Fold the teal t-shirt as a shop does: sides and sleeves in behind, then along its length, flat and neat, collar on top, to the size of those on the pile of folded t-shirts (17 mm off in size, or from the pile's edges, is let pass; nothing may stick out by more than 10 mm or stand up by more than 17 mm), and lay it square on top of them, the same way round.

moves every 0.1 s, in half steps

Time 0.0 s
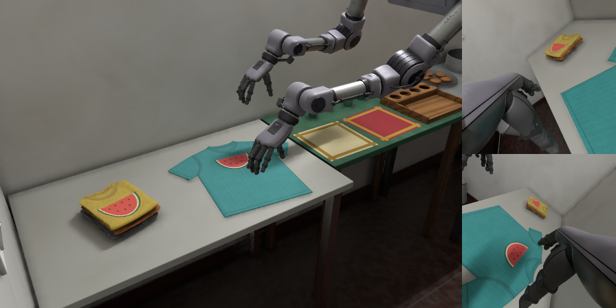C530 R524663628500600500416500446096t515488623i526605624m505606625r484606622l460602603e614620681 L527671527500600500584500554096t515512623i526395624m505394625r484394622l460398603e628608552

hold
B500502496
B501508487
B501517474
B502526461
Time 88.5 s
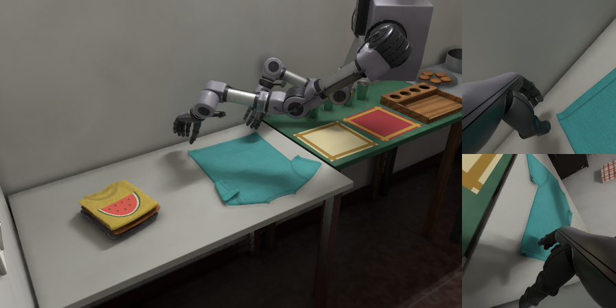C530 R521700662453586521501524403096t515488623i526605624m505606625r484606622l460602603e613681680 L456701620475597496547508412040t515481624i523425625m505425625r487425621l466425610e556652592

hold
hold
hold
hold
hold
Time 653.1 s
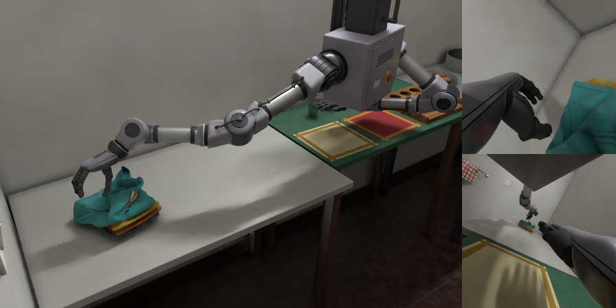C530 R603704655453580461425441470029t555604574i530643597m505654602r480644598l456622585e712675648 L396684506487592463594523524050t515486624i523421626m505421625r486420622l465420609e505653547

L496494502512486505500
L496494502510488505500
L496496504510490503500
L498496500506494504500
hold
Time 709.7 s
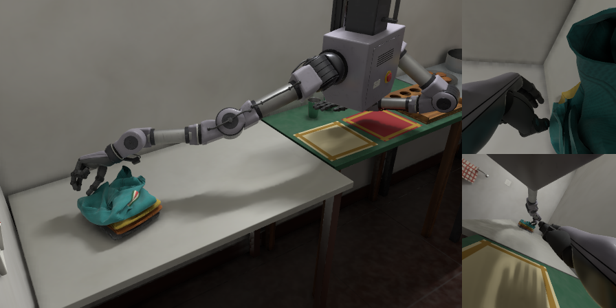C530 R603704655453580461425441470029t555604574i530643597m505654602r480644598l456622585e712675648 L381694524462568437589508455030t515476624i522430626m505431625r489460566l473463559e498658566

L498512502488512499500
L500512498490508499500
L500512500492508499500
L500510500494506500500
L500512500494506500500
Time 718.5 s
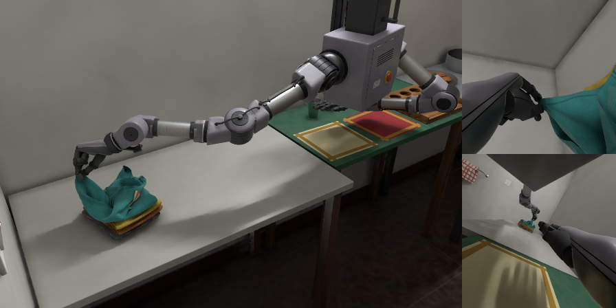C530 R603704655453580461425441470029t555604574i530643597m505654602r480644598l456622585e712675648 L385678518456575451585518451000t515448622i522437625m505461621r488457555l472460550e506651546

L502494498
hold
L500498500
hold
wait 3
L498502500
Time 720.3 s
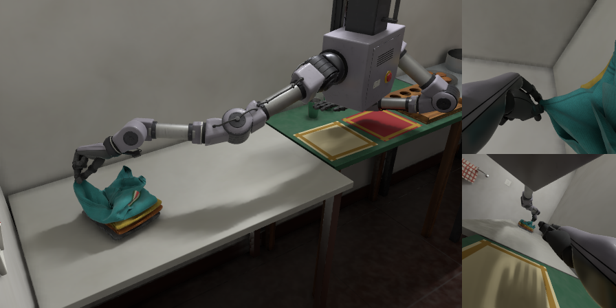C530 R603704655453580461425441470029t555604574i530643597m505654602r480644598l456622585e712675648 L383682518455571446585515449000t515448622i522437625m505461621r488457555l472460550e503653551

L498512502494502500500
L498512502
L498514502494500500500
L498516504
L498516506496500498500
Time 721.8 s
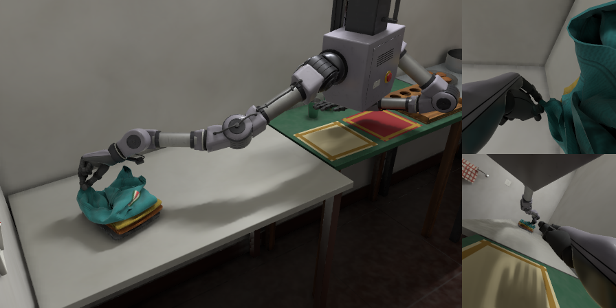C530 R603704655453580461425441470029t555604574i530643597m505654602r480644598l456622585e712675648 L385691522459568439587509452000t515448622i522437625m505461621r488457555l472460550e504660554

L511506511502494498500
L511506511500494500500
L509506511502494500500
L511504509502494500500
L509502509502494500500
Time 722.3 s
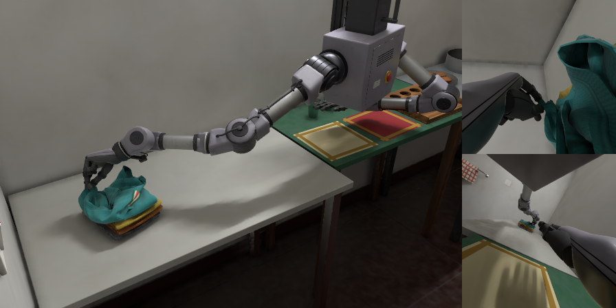C530 R603704655453580461425441470029t555604574i530643597m505654602r480644598l456622585e712675648 L388693525463569437590509457000t515448622i522437625m505461621r488457555l472460550e507662551

L511504509500494500500
L509504509500494500500
L511504507500494498500
L509504507502494498500
L509504507502494500500
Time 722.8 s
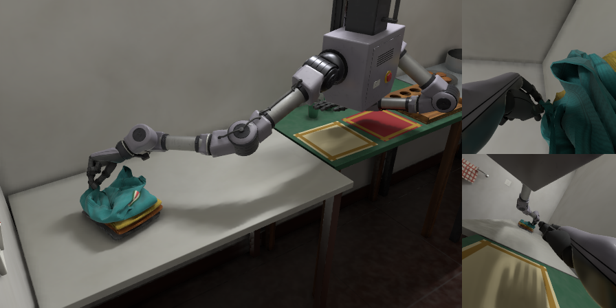C530 R603704655453580461425441470029t555604574i530643597m505654602r480644598l456622585e712675648 L390694527467569436592509462000t515448622i522437625m505461621r488457555l472460550e509663549

L509504509502494500500
L511504507
L509504507500496498500
L508504505500494500500
L507506508502494500500
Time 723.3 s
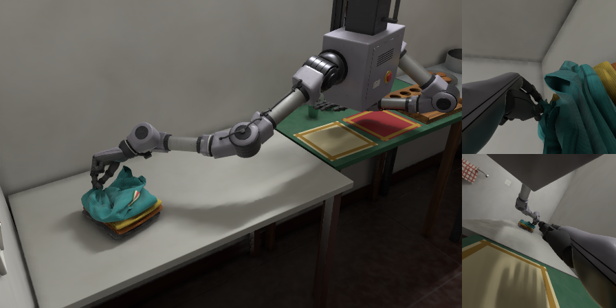C530 R603704655453580461425441470029t555604574i530643597m505654602r480644598l456622585e712675648 L393695529470570435594509466000t515448622i522437625m505461621r488457555l472460550e510664548

L506504506500496500500
L506504506500496500500
L506504506500494500500
L506504506
L506504506502496500500
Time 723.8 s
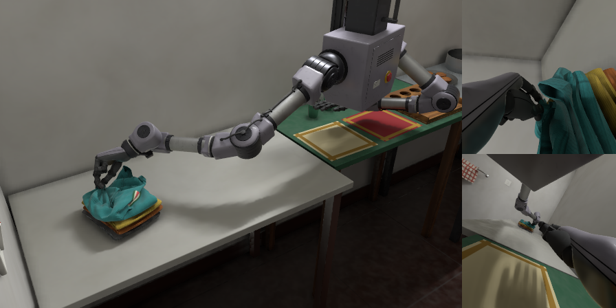C530 R603704655453580461425441470029t555604574i530643597m505654602r480644598l456622585e712675648 L394696531472570434595509470000t515448622i522437625m505461621r488457555l472460550e511665548

L506504504502496498500
L506502504
L502502504500498500500
hold
hold
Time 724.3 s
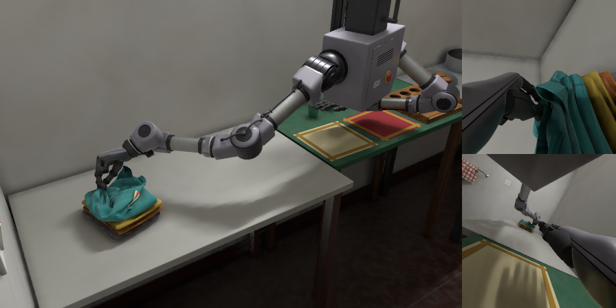C530 R603704655453580461425441470029t555604574i530643597m505654602r480644598l456622585e712675648 L395696531474570434596509472000t515448622i522437625m505461621r488457555l472460550e511666548

hold
L500502500t502491495i499509497m500498500r500501501l500500501
L500506500t501504500i500504499m500488503r500502504l500501504
Lt500519502i500498500m500478505r500502506l501502507
Lt500521502i500496500m500473505r500503508l500500506
L500498500t498526502i500495500m500479504r500502507l500501505
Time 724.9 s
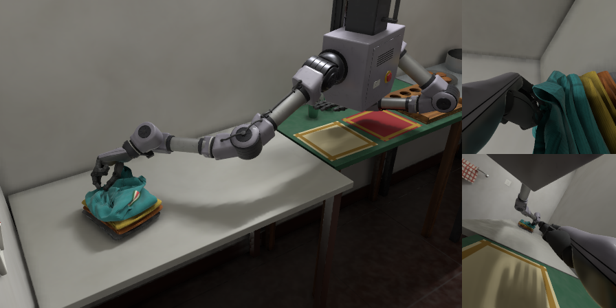C530 R603704655453580461425441470029t555604574i530643597m505654602r480644598l456622585e712675648 L395697531474570434596509472013t516465624i522435625m505438625r489460563l473461557e511666548

Lt499515501i500497500m500490501
L502496500t499510500m500497500
L502496500t500505500
L500494500
L500492500
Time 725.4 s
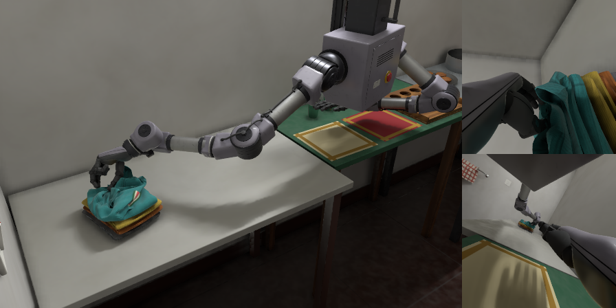C530 R603704655453580461425441470029t555604574i530643597m505654602r480644598l456622585e712675648 L395696531474570434596509472030t515477624i522433625m505433625r489460566l473462559e511666548

L500488500500498500500t500496500i500502500m500502500
L500486498502496500500t501487498i500506498m500505498r500499498l500500498
L498484500502496502500t502479495i499510497m500509497r500500497
L498482500502496502500t501482495i499509498m500508497r500500497l500500497
L500480500502494502500t499508502i501494502m500495502r500500502l500500502
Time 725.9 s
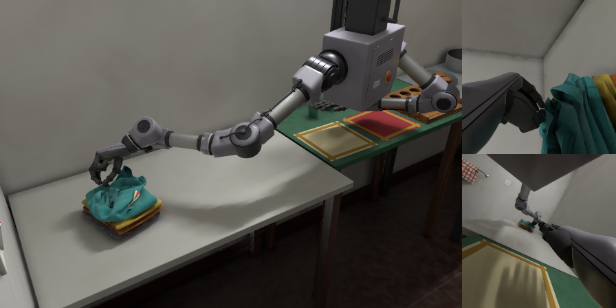C530 R603704655453580461425441470029t555604574i530643597m505654602r480644598l456622585e712675648 L395692531476571434596510475001t516458620i521442623m505441622r489460563l473462557e511664547

L500480500504494502500
L500482500504494502500
L500484500504494502500
L500484500506492504500
L498484498508490505500
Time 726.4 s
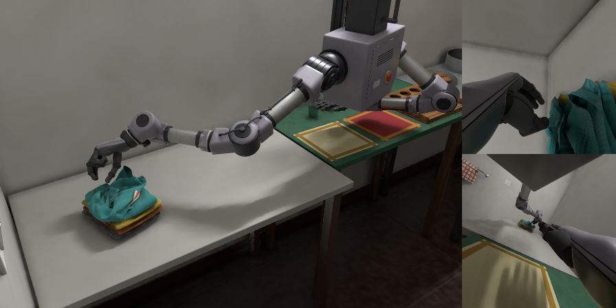C530 R603704655453580461425441470029t555604574i530643597m505654602r480644598l456622585e712675648 L395688531478574436597513482026t515474624i522433626m505433625r489460566l473462560e510662547

L498486496510490505500
L496488496512488505500
L496488494514486507500
L496488494514486507500
L495488492514486507500
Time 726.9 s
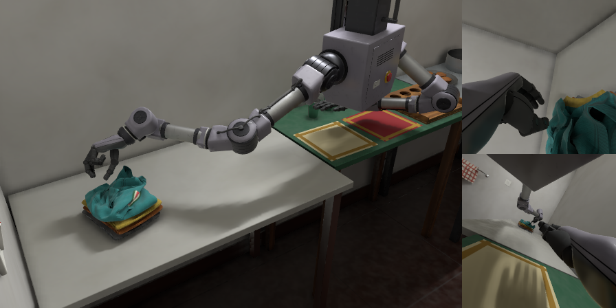C530 R603704655453580461425441470029t555604574i530643597m505654602r480644598l456622585e712675648 L394684530481580443598520495026t515474624i522433626m505433625r489460566l473462560e508661549

L493490490514488507500
L491490489514486507500
L491490489516486507500
L491490489516486507500
L491490487516486507500
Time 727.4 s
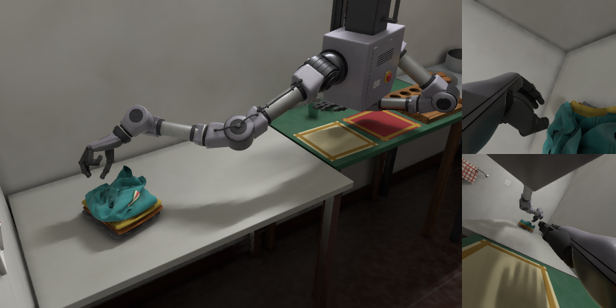C530 R603704655453580461425441470029t555604574i530643597m505654602r480644598l456622585e712675648 L392682528482586453596526511026t515474624i522433626m505433625r489460566l473462560e505660552

L491492485517484509500
L491492487515484509500
L491490487514484507500
L493490486516486507500
L493490484517486509500
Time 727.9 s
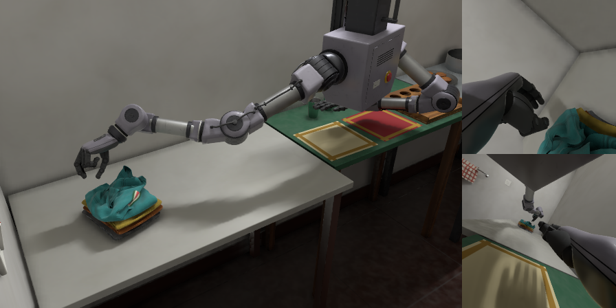C530 R603704655453580461425441470029t555604574i530643597m505654602r480644598l456622585e712675648 L390680524481591464591530528026t515474624i522433626m505433625r489460566l473462560e502658557

L493492484517486509500
L495492486517486509500
L495490488517486509500
L497490486515488511500
L497492486515488511500
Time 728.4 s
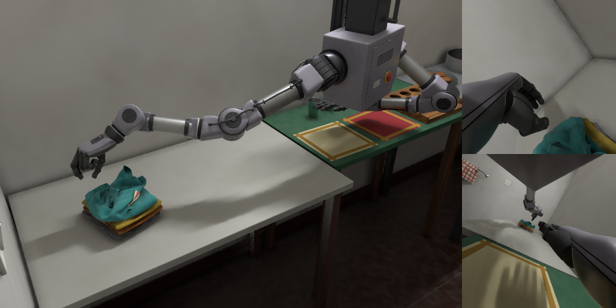C530 R603704655453580461425441470029t555604574i530643597m505654602r480644598l456622585e712675648 L389678521477594475585532543026t515474624i522433626m505433625r489460566l473462560e500655558

L499492486517488513500
L499492486517488513500
L499492486515490511500
L499492488515490511500
L499492486515490511500
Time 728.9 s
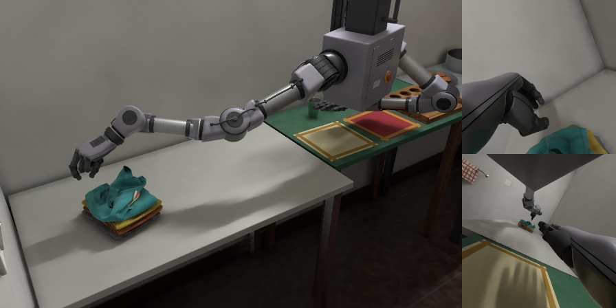C530 R603704655453580461425441470029t555604574i530643597m505654602r480644598l456622585e712675648 L388676518469594486576534556026t515474624i522433626m505433625r489460566l473462560e501654555

L499492486515490511500
L501494486515490509500
L501494488515492509500
L501494486515492511500
L501494486513492511500
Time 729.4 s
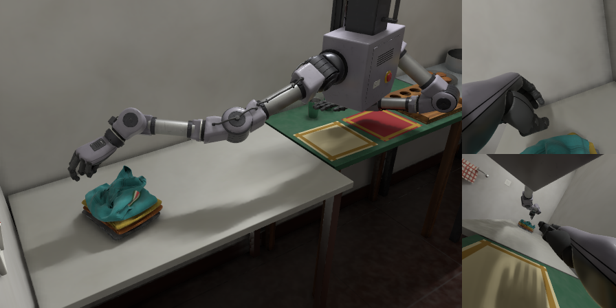C530 R603704655453580461425441470029t555604574i530643597m505654602r480644598l456622585e712675648 L388674515461592495568532566026t515474624i522433626m505433625r489460566l473462560e503652551

L501496488513490509500
L501494488512492507500
L501494490512492507500
L501496488511492509500
L501496490511492507500
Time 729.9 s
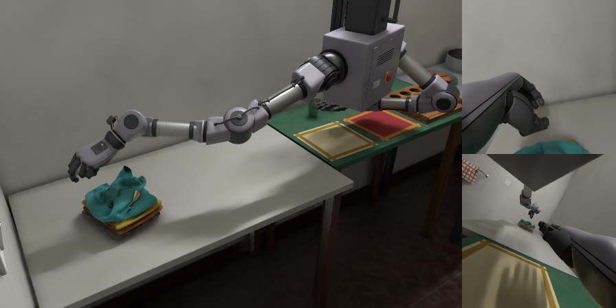C530 R603704655453580461425441470029t555604574i530643597m505654602r480644598l456622585e712675648 L388673512454589501560530574026t515474624i522433626m505433625r489460566l473462560e505651547

L501496490511494507500
L501496492509494507500
L501498492508494505500
hold
hold
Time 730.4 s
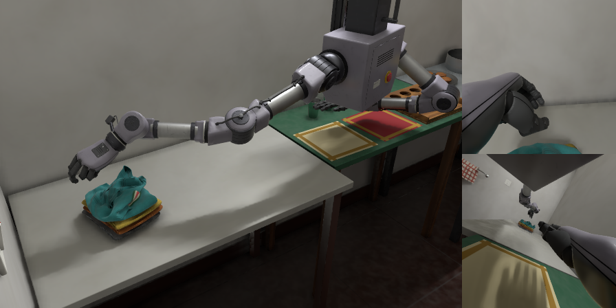C530 R603704655453580461425441470029t555604574i530643597m505654602r480644598l456622585e712675648 L388672511450587505556527579026t515474624i522433626m505433625r489460566l473462560e506650545

L500500500
hold
Lt500501500i500499500m500498500
L502502498498500498500t500502500i500498500
L504506498m500498500
L506510498496500496500
L506510500496500494500
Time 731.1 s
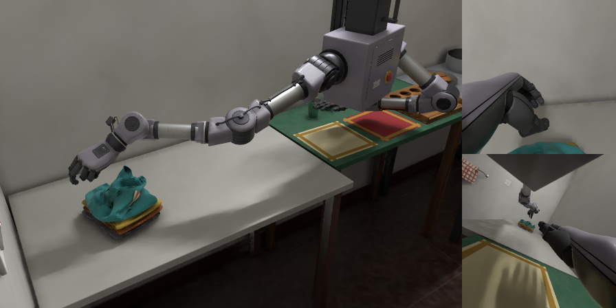C530 R603704655453580461425441470029t555604574i530643597m505654602r480644598l456622585e712675648 L389673510452587504556528578030t515476624i522431626m505431625r489460566l473462560e507650544

L506510500495500492500
L506510500495500492500
L508512497493500492500
L508514497493500492500
L508514497493500492500
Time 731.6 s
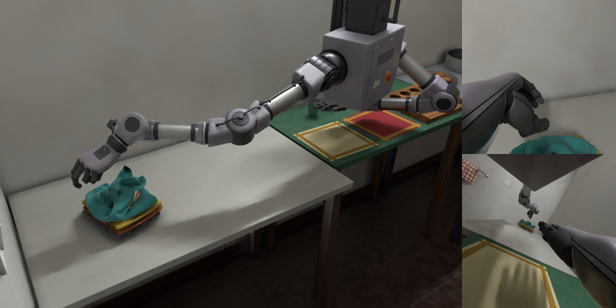C530 R603704655453580461425441470029t555604574i530643597m505654602r480644598l456622585e712675648 L391676509458591499558528577030t515476624i522431626m505431625r489460566l473462560e506651545

L508512499493500492500
L510514499493500492500
L510514497493500492500
L508514497495500492500
L506512500495500492500
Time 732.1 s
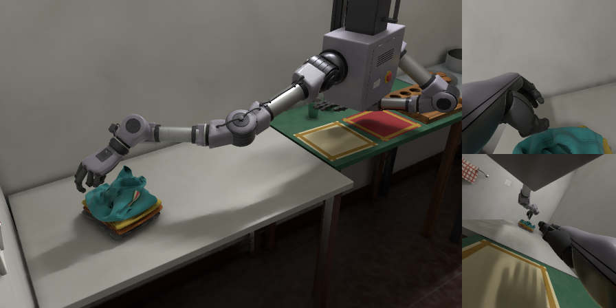C530 R603704655453580461425441470029t555604574i530643597m505654602r480644598l456622585e712675648 L393680509464593494560528575030t515476624i522431626m505431625r489460566l473462560e507652545

L506512500493500492500
L508512497493500492500
L508512497495500492500
L508510497496500494500
L506508500496500494500
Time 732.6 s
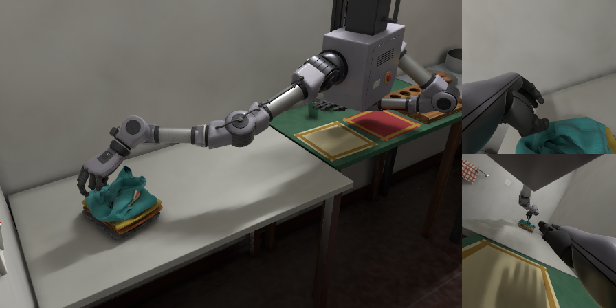C530 R603704655453580461425441470029t555604574i530643597m505654602r480644598l456622585e712675648 L395683508470595490562527574030t515476624i522431626m505431625r489460566l473462560e506653546

L504508500
L502506500498500498500
hold
hold
hold
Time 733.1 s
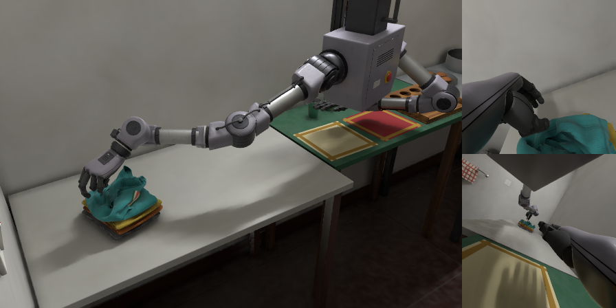C530 R603704655453580461425441470029t555604574i530643597m505654602r480644598l456622585e712675648 L396684508471595488562528573030t515476624i522431626m505431625r489460566l473462560e506654546

L500504502500500498500
L502508504
L502512506500500498500
L502514504500500496500
L502516504500500496500
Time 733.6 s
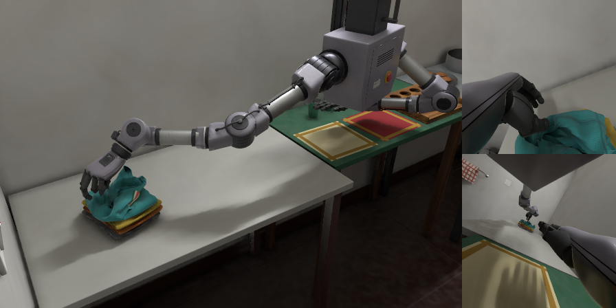C530 R603704655453580461425441470029t555604574i530643597m505654602r480644598l456622585e712675648 L397687509474596488563526573030t515476624i522431626m505431625r489460566l473462560e506655548

L502516506500500496500
L502516506498500496500
L502516504498500496500
L502516504500500496500
L502516504500500496500
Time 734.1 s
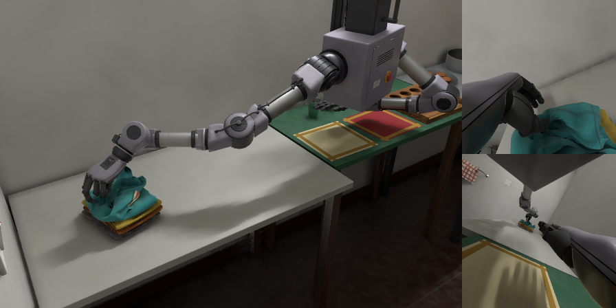C530 R603704655453580461425441470029t555604574i530643597m505654602r480644598l456622585e712675648 L397691510477597487564525573030t515476624i522431626m505431625r489460566l473462560e505657550

L500516502
L500516502498500496500
L500516502
L500514500
L500512500
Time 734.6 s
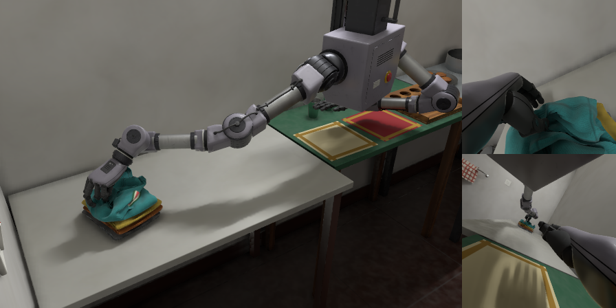C530 R603704655453580461425441470029t555604574i530643597m505654602r480644598l456622585e712675648 L397695510479597486564524573030t515476624i522431626m505431625r489460566l473462560e504659553

L500512500
L500510500
L500510500
L500508500
L500506500
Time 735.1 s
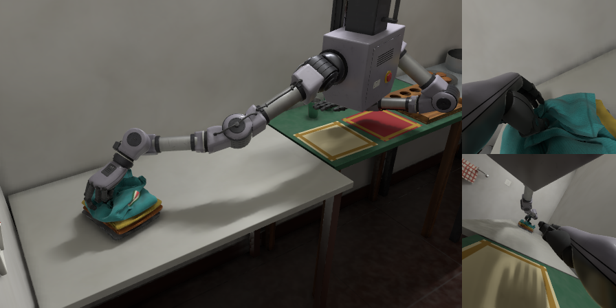C530 R603704655453580461425441470029t555604574i530643597m505654602r480644598l456622585e712675648 L397697510479597486564524573030t515476624i522431626m505431625r489460566l473462560e504659554

hold
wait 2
L500502500t500497500i500505500m500504500
Lt500495500i499506500m500505500
L500502500i499506500m500505500
Lt500496500i499507500m500506500
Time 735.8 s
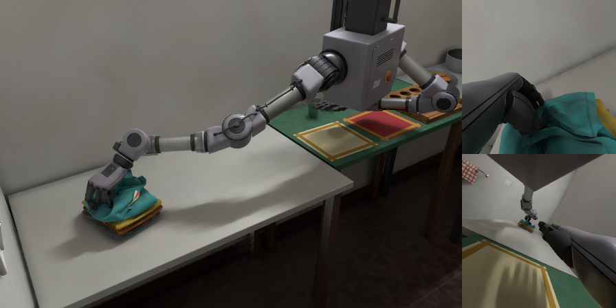C530 R603704655453580461425441470029t555604574i530643597m505654602r480644598l456622585e712675648 L397698510479597486564524573021t515472624i522436626m505435626r489460566l473462560e504660554

Lt500496500i499507500m500506500
Li499507499m500506499
Lt500496500i499507499m500506499
Lt500496500i499506500m500505500
Lt500495500i500505500m500504500
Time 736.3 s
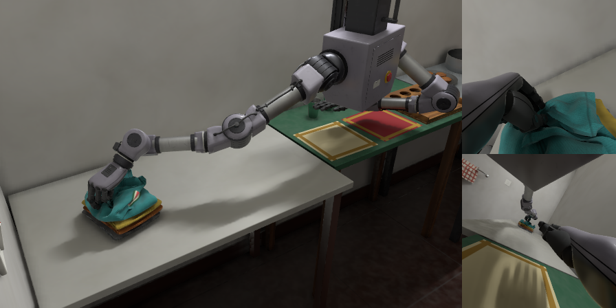C530 R603704655453580461425441470029t555604574i530643597m505654602r480644598l456622585e712675648 L397698510479597486564524573008t515468625i521445626m505444625r489460566l473462560e504660554

Lt500494500i499507499m500505500
Lt500494500i499506499m500505500
Lt501493500m500505500
Lt501492499m500506499
Lt501488496i499507497m500505497
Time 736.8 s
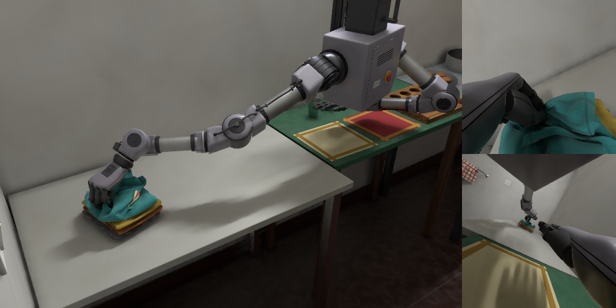C530 R603704655453580461425441470029t555604574i530643597m505654602r480644598l456622585e712675648 L397698510479597486564524573001t514464626i521448626m505449626r489460566l473462560e504660554

Lt503472489i499516494m500513493r500500498l500500498
Lt506460479i498523489m500519488r500500497
Lt507457476i498525488m500521487l500500497
L500502500m500520487r500500497
Lr500500497l500500498
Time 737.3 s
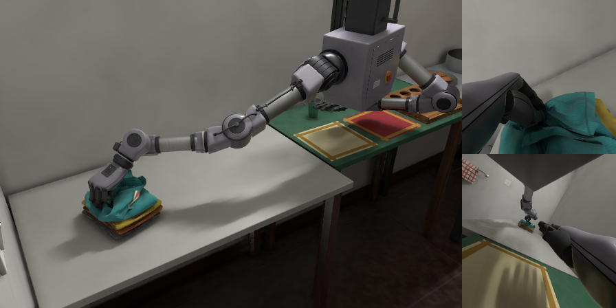C530 R603704655453580461425441470029t555604574i530643597m505654602r480644598l456622585e712675648 L397698510479597486564524573000t514463625i521449626m505450625r489460562l473462556e504660554

L500502500t507457476l500500498
L500502498r500500497l500500498
Ll500500498
Lr500499497l500499498
Ll500499498
Lr500499498l500499498
Lr500499499l500499498
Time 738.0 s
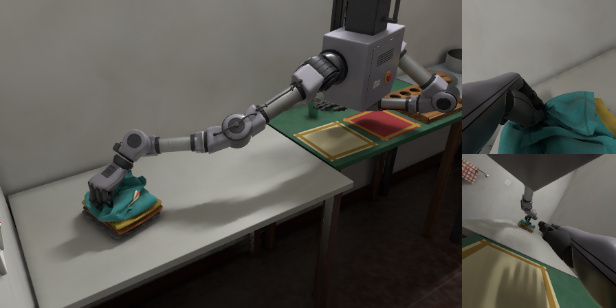C530 R603704655453580461425441470029t555604574i530643597m505654602r480644598l456622585e712675648 L397698510479597486564524573000t514463625i521449626m505450626r488458557l472461552e504660555

Lr500499499
Lr500499499l500499499
Lr500499499
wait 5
L500498500
L500496502
L500492502502498502500
L502492502
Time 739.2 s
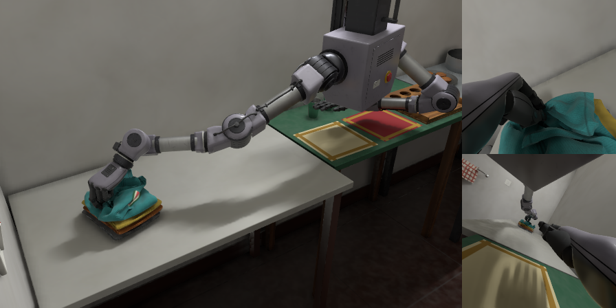C530 R603704655453580461425441470029t555604574i530643597m505654602r480644598l456622585e712675648 L397697510479597487564524573000t514463625i521449626m505450626r488457556l472460551e504660554

L502492500
L502492502500498500500
L502490504
L504492504500498502500
L504494502502498502500
